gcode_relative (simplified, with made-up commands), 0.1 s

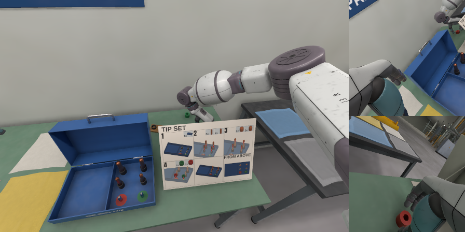R 711 -290 37, -5 -3 -100, -68 -73 6, 50, tips 21 23 153, 30 94 155, 6 93 154. L 487 496 357, 1 1 -100, -90 44 -1, 119, tips 22 14 152, 30 -130 154, 6 -130 154. Base. Head -10 42. Camera 198 -14 650, 73 -13 -67, -17 -98 0

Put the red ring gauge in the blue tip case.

T1 G91 G1 X0.0 Y0.0 Z-2.7 A0.0 B0.0 C0.0 S50.5
